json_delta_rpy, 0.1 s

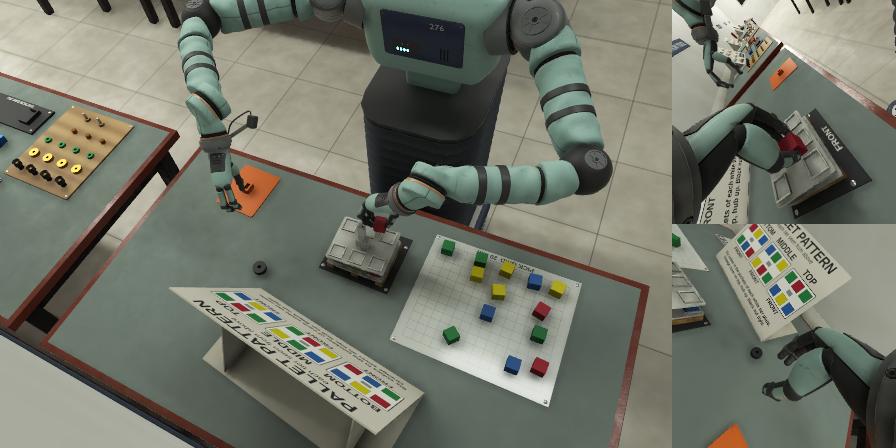R 560 -251 149, -5 14 -99, 94 33 0, 38, tips 12 13 105, 18 64 105, 3 64 105. L 482 50 107, 0 0 -100, -10 99 0, 19, tips 13 -25 104, 19 -57 105, 4 -57 105. Base. Camera 1024 313 1008, -46 -32 -83, -43 89 -11

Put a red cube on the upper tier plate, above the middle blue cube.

{"right": {"position": {"x": 0.0, "y": -1.1, "z": 0.0}}, "left": {"position": {"x": -0.1, "y": -7.0, "z": -6.7}, "rotation": {"roll": 0.3, "pitch": 0.1, "yaw": -1.0}, "grip": 0.05}}
